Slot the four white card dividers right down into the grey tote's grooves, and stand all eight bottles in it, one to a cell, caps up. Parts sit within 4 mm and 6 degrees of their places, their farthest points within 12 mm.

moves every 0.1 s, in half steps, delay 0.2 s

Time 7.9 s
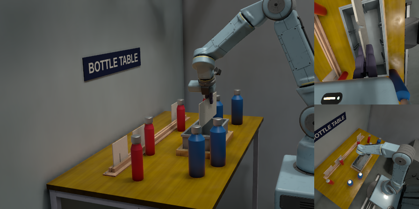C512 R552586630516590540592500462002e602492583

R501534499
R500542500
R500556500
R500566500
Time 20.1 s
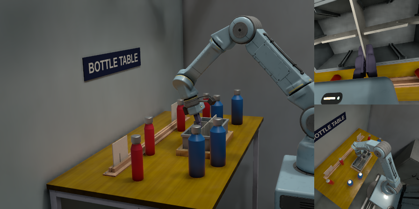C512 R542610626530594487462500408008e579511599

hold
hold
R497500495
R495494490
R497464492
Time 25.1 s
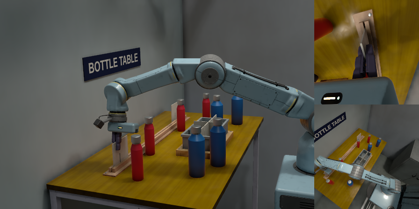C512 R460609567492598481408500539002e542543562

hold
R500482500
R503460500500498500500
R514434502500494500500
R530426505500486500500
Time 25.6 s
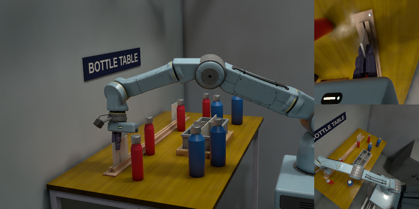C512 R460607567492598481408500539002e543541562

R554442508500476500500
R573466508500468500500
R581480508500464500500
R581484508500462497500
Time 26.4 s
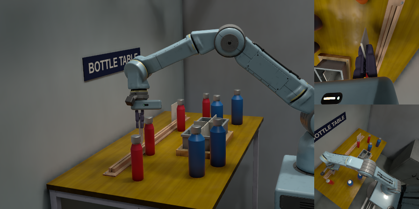C512 R486590570500598479400500499002e563514565

R574486522501464499500
R574486525501464499500
R573486530500464497500
R570484533499464499500
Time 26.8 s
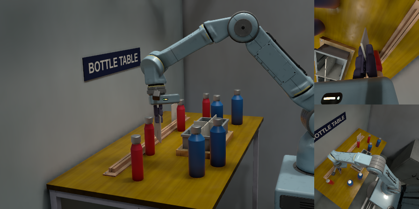C512 R503587574505598481404500472002e574504568

R567484536500464500500
R568484541500462500500
R565486544501462499500
R563486550501464499500
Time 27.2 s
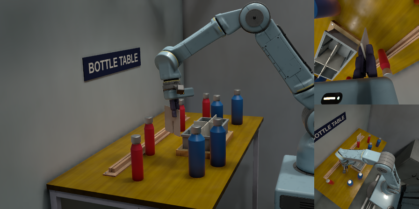C512 R518584581510598483415500447002e584498571

R561486552500464500500
R561486554500464500500
R559486555501464499500
R559484554501464499500
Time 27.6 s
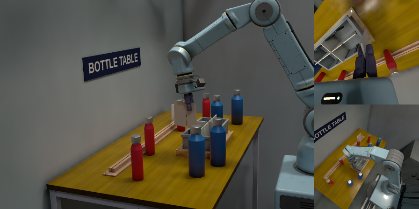C512 R532581592515598486433500425002e593494574

R556492552500466500500
R550500547500470500500
R533514529500480500500
R516522515500488500500
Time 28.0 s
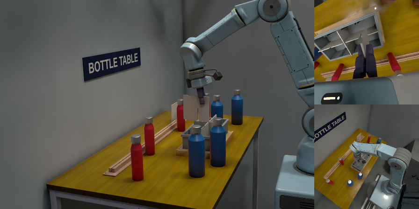C512 R544579603518598491455500411002e599492576

R506516505
hold
R500500500
hold
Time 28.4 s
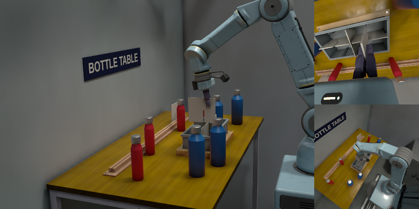C512 R548582606519598492462500407002e599492577

R500502500
R500512500
R500524500
R500532500
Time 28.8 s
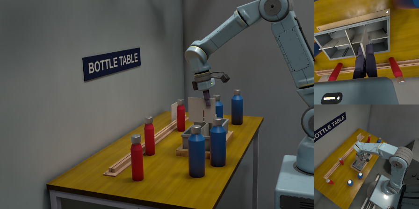C512 R548583606519598492462500407002e599492577

R500534500
R500532500
R500530500
R500536500
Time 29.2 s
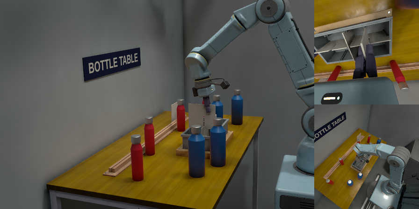C512 R548590606519598492462500407002e596494578

R500546500
R500556500
R500562500
R500562500
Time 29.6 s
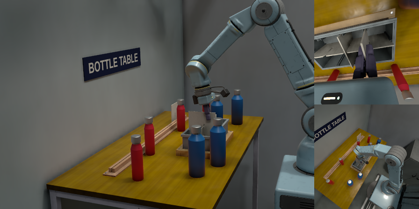C512 R548599606519598492462500407002e592496581

R500554500
R500538500
R500524500
R500512500
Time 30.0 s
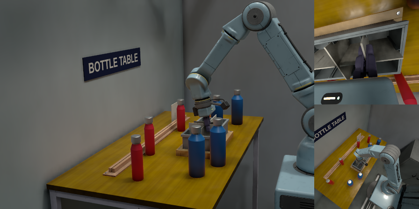C512 R548609606519598492462500407002e586500584

hold
hold
R500500500
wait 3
R500500500500500500513
hold
hold
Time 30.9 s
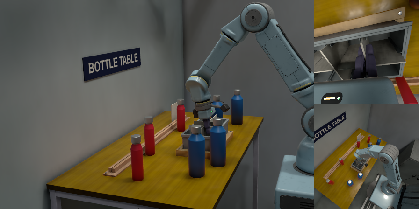C512 R548610606519598492462500407002e586500584

hold
hold
hold
R498500496
R497494492
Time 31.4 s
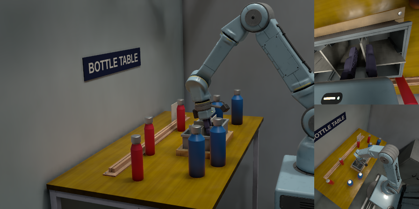C512 R548610606519598492462500407019e586500584

R497464492
R496434502500498500500
R487432523501484499500
R473450546500472497500
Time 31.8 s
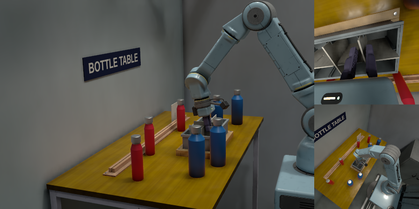C512 R547603605519598493463500407019e589498581

R465474557498464496500
R464490559498462496500
R464496559500460497500
R463496560500460497500
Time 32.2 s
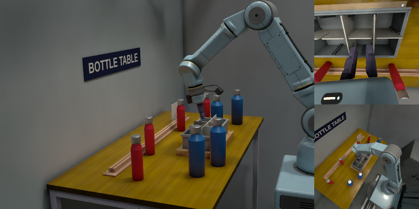C512 R540595616523597497486500401019e587500585

R465496560500462497500
R464498562500462497500
R463496560501462499500
R464496559501462499500
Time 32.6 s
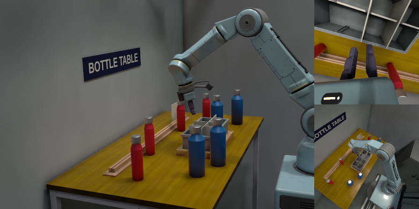C512 R532594629525597504516500401019e581506592

R464496559503462497500
R463496560503462497500
R463496560501460499500
R465496560501460499500
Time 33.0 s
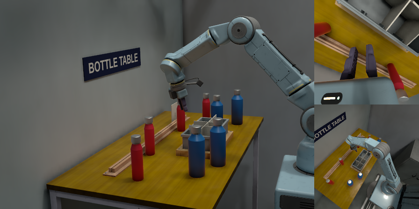C512 R524593642525596512543500410019e576513598

R464496562503462497500
R461496559503462497500
R461496559501460499500
R463496560501462499500
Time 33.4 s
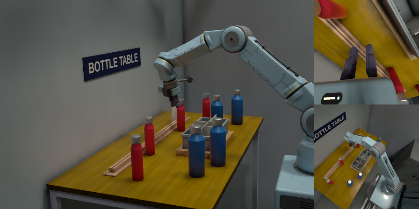C512 R516592656522595520568500426019e571522604

R463496560504462498500
R461498559504462498500
R464500556503464500500
R466508553503466500500
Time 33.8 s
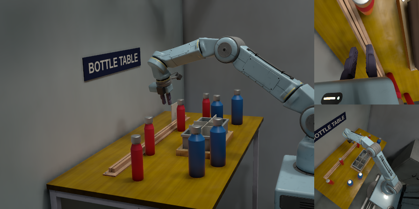C512 R508591668517595527586500449019e566532610

R477518535501476499500
R487526518501488499500
R496518507501494501500
R499506501
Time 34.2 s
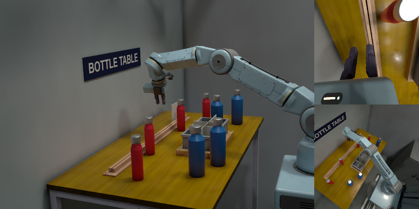C512 R502595677512594531594499465019e562542614

hold
hold
B500499500
B500493500
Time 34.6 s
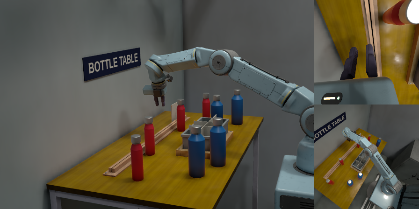C512 R502596677511594531594500466019e563542614

B500481500
B500466501
B500454501
B500446501
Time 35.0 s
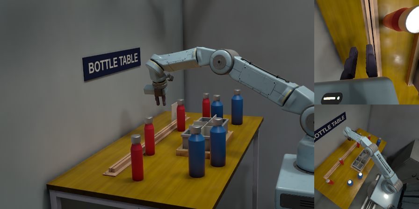C512 R505595683511594531594500466019e566542621

B500442501
B500441501
R500500500 B500444501
B500450500
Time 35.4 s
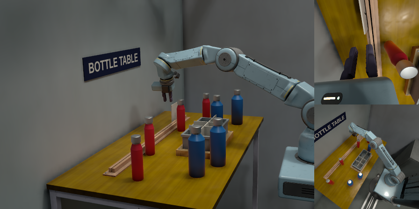C512 R514595706511594531594500466019e575542644

B500460500
B500472500
B499486501
hold
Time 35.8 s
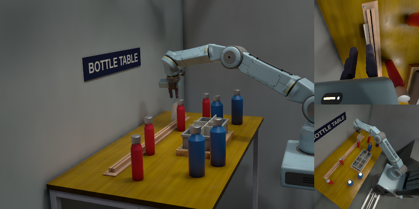C512 R521596723511594531594500466019e582542661

hold
hold
hold
hold
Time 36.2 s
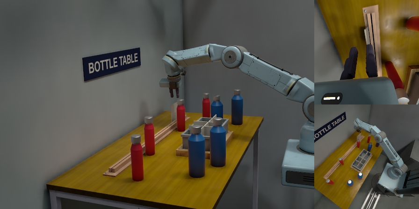C512 R521596723511594531594500467019e582542661

hold
R504520498500506500500
R507540495500510500500
R503552497500508500500
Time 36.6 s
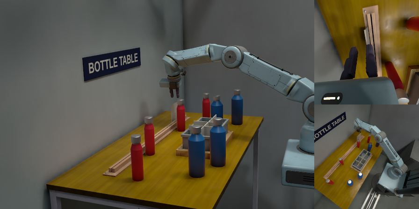C512 R522597723511594531594500465019e582542661

R497552500500506500500
R494542500
R494528500
R497510500
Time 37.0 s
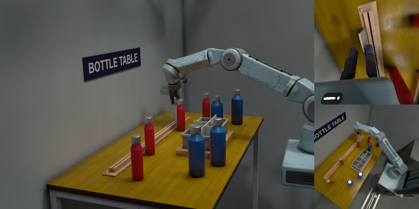C512 R521607723513594530592500461019e581546662

hold
hold
R500500500500500500481
hold
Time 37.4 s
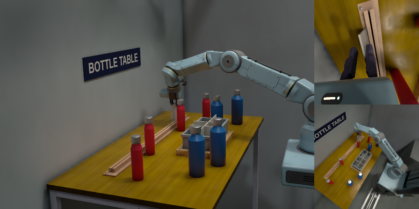C512 R521609723513594530592500461019e580547662

hold
hold
hold
hold
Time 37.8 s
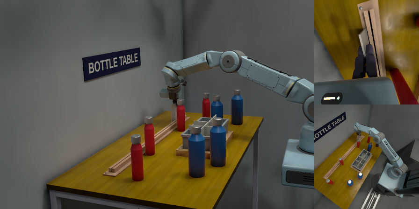C512 R521609723513594530592500461002e580547662

hold
hold
R500480500
R501456499
R504432493500510500500
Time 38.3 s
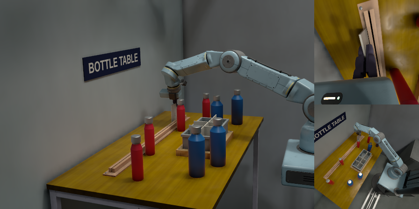C512 R521607723513594530592500461002e581546662

R506420487500522500500
R507432480500530500500
R510452477499536499500
R510468477499538499500
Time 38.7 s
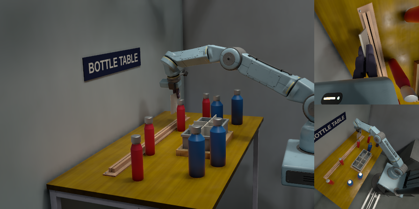C512 R522592720517594529586501448002e580543659

R510476477500538500500
R511482475500540500500
R511486475500540500500
R510490474499538499500
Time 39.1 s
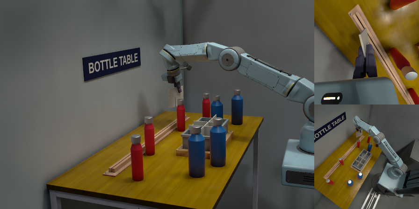C512 R525587715524595522567500426002e579543657

R510490474499538499500
R509490475500538500500
R509492475500538500500
R510490474500538500500
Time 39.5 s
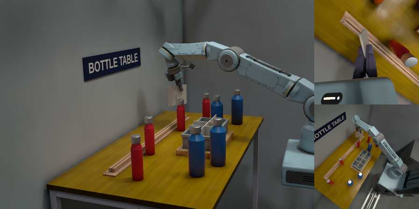C512 R527584710530595514543500410002e578543655

R510490474500540500500
R510490474500538500500
R509492475499538499500
R509492475499538499500
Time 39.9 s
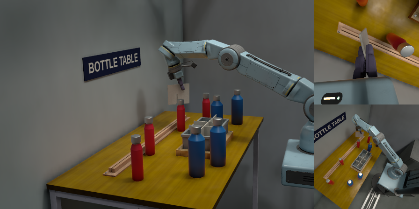C512 R529582704532595505515500401002e578540654

R509490475500538500500
R510490474500538500500
R509490475500538500500
R507492477500538500500
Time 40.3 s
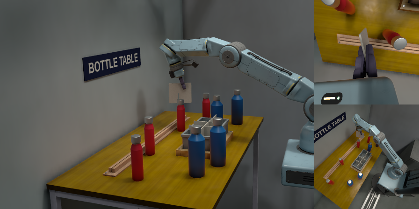C512 R531580699532595496486500401002e579537653

R509490475500538500500
R509490475499540499500
R507490474500538500500
R507490474500538500500
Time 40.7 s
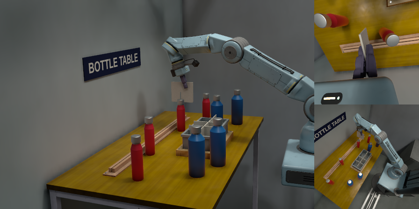C512 R532578693530594486457500409002e581532651

R507490474500538500500
R507492477500538500500
R506490476500538500500
R506488476500538500500
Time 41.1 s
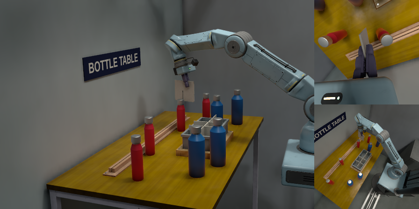C512 R534576688525595479434500425002e585526648

R506490476500538500500
R507490477500538500500
R507490477500538500500
R506490476500538500500
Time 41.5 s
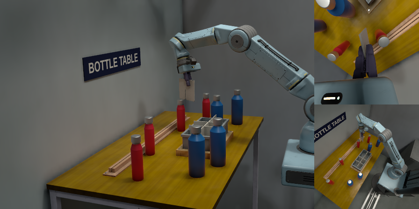C512 R535574682517595472415500447002e588520644

R506490476500538500500
R507490477500540500500
R507490477500540500500
R506490476500538500500
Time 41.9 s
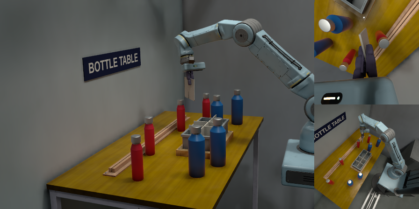C512 R537573678510595469404500471002e590515640

R504490477500538500500
R504490477500538500500
R506490478500538500500
R506490478500538500500
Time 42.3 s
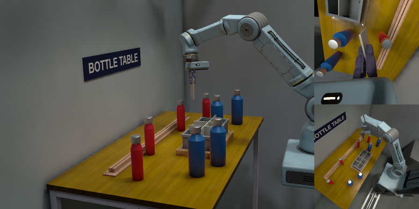C512 R538570672499595468400500503002e595508633

R507490477499538501500
R506490478500538500500
R506490478500538500500
R506490478500538500500
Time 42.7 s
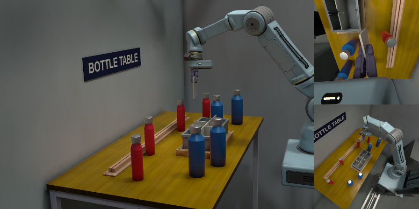C512 R540568667489594469405500532002e600503626

R507490480500538500500
R506490478500538500500
R506492478500538500500
R507490480500538500500
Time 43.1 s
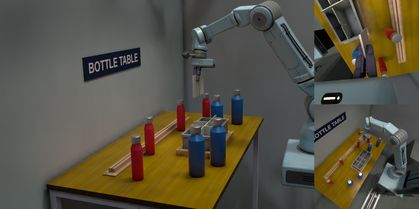C512 R541566663481594473418500558002e604498620

R507490480500538500500
R506490478500538500500
R506490478500538500500
R507490480500540500500
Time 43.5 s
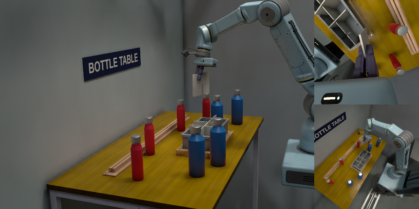C512 R542564658474594480438500579002e610494613

R507490480500540500500
R509490478500538500500
R507490480500538500500
R507490480500538500500
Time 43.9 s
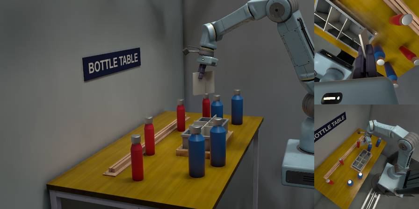C512 R544563654470594487461500592002e615492609

R507492480500538500500
R509496481500540500500
R509500481500540500500
R509506478500538500500
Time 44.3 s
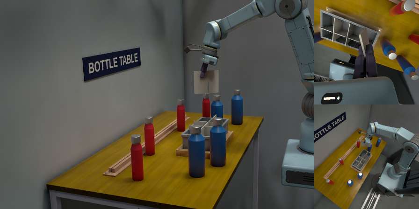C512 R546561650467594497492500600002e623489603

R509512478500538500500e521494489
R507528480500538500500e512496489
R509544481500538500500
R508568483500532500500
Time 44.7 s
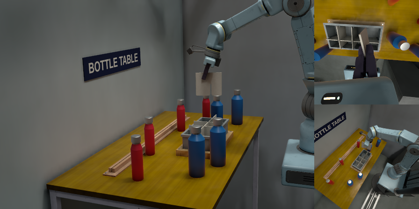C512 R548564645468594506520500598002e627487600

R506582487500524500500
R503570494
R501546499500504500500
R501522501
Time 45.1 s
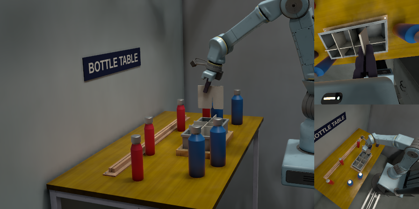C512 R549579642470595512538500593002e621490596

hold
hold
hold
hold
hold
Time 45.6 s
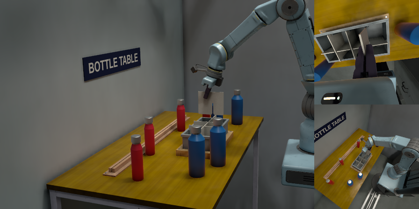C512 R549582642470595512538500592002e619490596

R499500499
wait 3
R500512500
R500526500
R500534500
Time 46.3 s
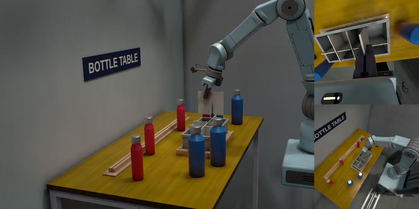C512 R549582642470595512538500592002e619490596

R501534499
R501530499
R500528500
R501536501
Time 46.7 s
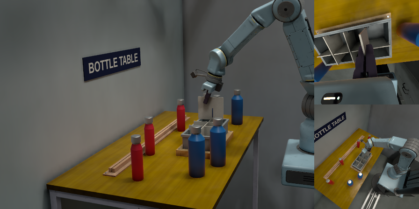C512 R549589642470595512538500592002e615492596

R500546500
R500556500
R500562500
R500560500
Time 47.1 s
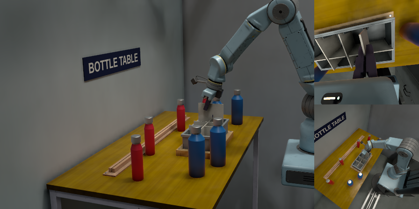C512 R549597642470595512538500592002e609494598

R500552500
R501536501
R500522500
R500510500
